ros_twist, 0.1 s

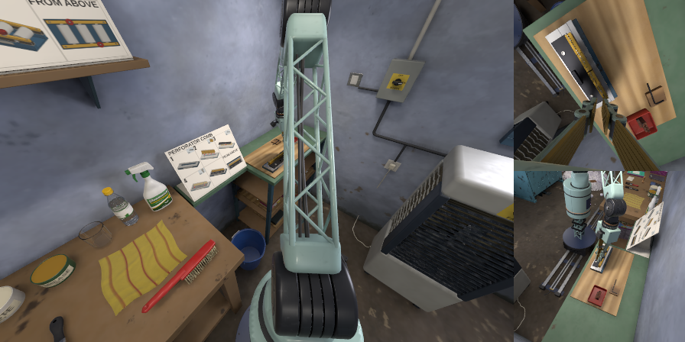R 551 -743 968, -6 -24 -97, 81 -58 10, 14. Base. Camera 36 147 1600, 50 -57 -65, -75 -66 0

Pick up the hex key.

twist: {linear: {x: 0.053, y: -0.014, z: 0.058}, angular: {x: -0.50, y: 0.48, z: 1.72}}
gripper: {position: 0.014}
cmd_vel: {linear: {x: 0.000, y: 0.000}, angular: {z: 0.00}}
